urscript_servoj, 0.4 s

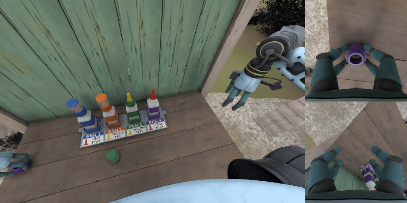R joints -34 79 49 123 -90 107 69, 345 -409 240, 0 0 -100, -73 68 0, 67, tips 19 -42 131, 19 42 131, -19 42 131, -19 -42 131. L joints 76 92 -106 91 -90 60 -80, 351 541 25, 0 0 -100, 18 -98 0, 31, tips 19 23 130, 19 -24 131, -19 -24 131, -19 24 131. Torso joints 701. Base. Camera 125 -17 614, 60 -15 -79, -24 -97 0
servoj([-0.5922, 1.3739, 0.8538, 2.1433, -1.5710, 1.8649, 1.1957]) # right
rq_move(101) # right
set_thumb([0.019, -0.042, 0.131]) # right
set_index([0.019, 0.042, 0.131]) # right
set_middle([-0.019, 0.042, 0.131]) # right
set_ring([-0.019, -0.042, 0.131]) # right
servoj([1.3300, 1.6043, -1.8471, 1.5959, -1.5743, 1.0527, -1.4033]) # left
rq_move(185) # left
set_thumb([0.019, 0.023, 0.130]) # left
set_index([0.019, -0.024, 0.131]) # left
set_middle([-0.019, -0.024, 0.131]) # left
set_ring([-0.019, 0.024, 0.131]) # left
set_torso([0.701])
set_base([0.000, 0.000, 0.0000])

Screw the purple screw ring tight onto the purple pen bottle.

servoj([-0.5915, 1.3747, 0.8544, 2.1423, -1.5698, 1.8657, 1.1955]) # right
rq_move(99) # right
servoj([1.3836, 1.7342, -1.7225, 1.9223, -1.6672, 1.2430, -1.0171]) # left
rq_move(218) # left
set_thumb([0.019, 0.016, 0.128]) # left
set_index([0.019, -0.012, 0.127]) # left
set_middle([-0.019, -0.013, 0.127]) # left
set_ring([-0.019, 0.012, 0.127]) # left
